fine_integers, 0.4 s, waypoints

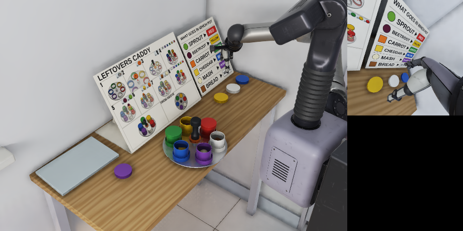R 567 -350 168, 0 0 -100, 75 -66 0, 81, tips 12 -9 104, 20 87 105, 5 87 106, -8 34 55. Base. Camera -252 727 950, 57 -55 -61, -70 -72 0
56736,-34992,16751,28591,13008,51,8060,1221,-862,10368,1999,8699,10503,482,8695,10551,-810,3406,5507,0,0,0

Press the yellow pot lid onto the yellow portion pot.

56711,-34914,15201,28582,13007,40,8060,1227,-861,10370,1992,8704,10538,478,8750,10531,-810,3382,5496,1,4,1
